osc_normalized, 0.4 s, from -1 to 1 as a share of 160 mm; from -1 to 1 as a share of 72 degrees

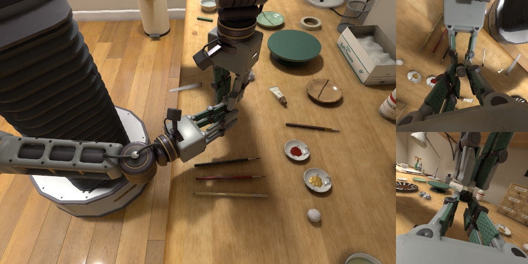R 657 250 116, 19 98 0, 98 -19 0, 20. L 655 254 182, -1 0 -100, -99 -17 1, 21. Camera 891 -51 562, -45 39 -80, 70 72 -3

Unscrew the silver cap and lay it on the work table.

[0.000, 0.000, 0.000, 0.000, 0.000, 0.000, 0.80, 0.138, 0.371, 0.097, -0.002, 0.001, -0.194, 0.81]
